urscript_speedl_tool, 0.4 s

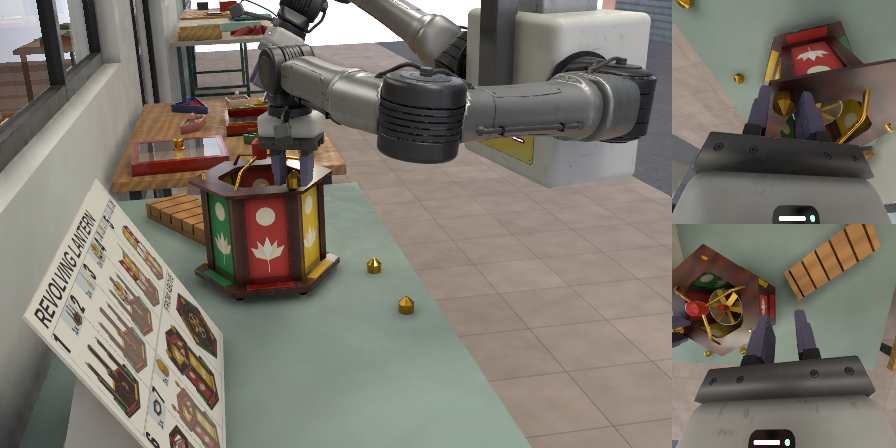R -148 227 1413, -50 85 -16, -30 0 95, 27. L -80 341 1159, 0 100 0, -97 0 23, 33. Base. Camera 548, -1 35 94, 100 3 0

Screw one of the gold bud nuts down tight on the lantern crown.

speedl(in_tool([0.000, 0.000, 0.000, 0.00, 0.00, 0.00]), a=5) # right
rq_move(182) # right
speedl(in_tool([0.000, 0.000, 0.000, 0.00, -0.01, -0.82]), a=5) # left
rq_move(199) # left
set_base([0.000, 0.000, 0.000])
